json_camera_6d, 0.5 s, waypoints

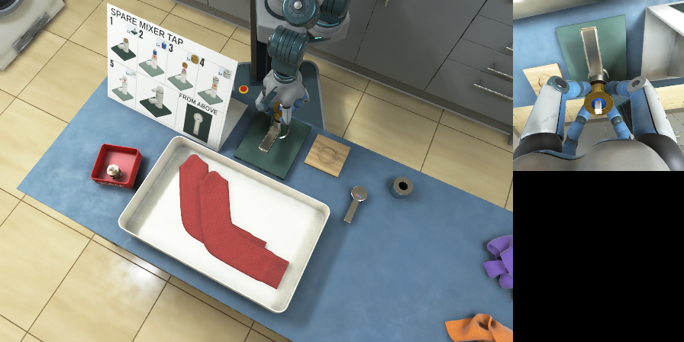R 70 -173 1067, 0 38 92, -15 -91 38, 41, tips 0 -30 157, 30 0 157, 0 30 156, -30 0 157. Base. Camera 1057, 0 -39 -92
{"arm": {"position": [0.070, -0.173, 1.067], "rotation": [-0.989, 0.138, -0.056, -0.149, -0.913, 0.380], "gripper": 0.041, "thumb": [0.000, -0.030, 0.157], "index": [0.030, 0.000, 0.157], "middle": [0.000, 0.030, 0.156], "ring": [-0.030, 0.000, 0.157]}, "base": [0.000, 0.000, 0.000]}

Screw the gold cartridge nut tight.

{"arm": {"position": [0.071, -0.174, 1.066], "rotation": [-0.973, 0.214, -0.085, -0.231, -0.896, 0.380], "gripper": 0.049, "thumb": [0.000, -0.035, 0.157], "index": [0.035, 0.000, 0.157], "middle": [0.000, 0.035, 0.157], "ring": [-0.035, 0.000, 0.157]}, "base": [0.000, 0.000, 0.000]}
